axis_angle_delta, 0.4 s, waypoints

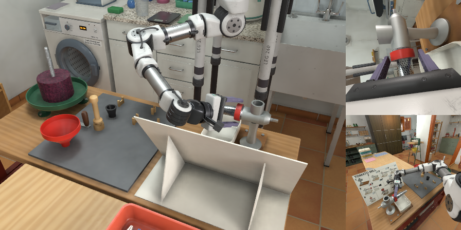R 559 136 976, -73 62 -29, 37 0 -93, 71. Base. Camera 1400 291 1558, -74 -34 -58, -41 91 -1

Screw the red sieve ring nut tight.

position: -0.4 0.0 0.2; rotation: -0.01 -1.00 0.00 47.0
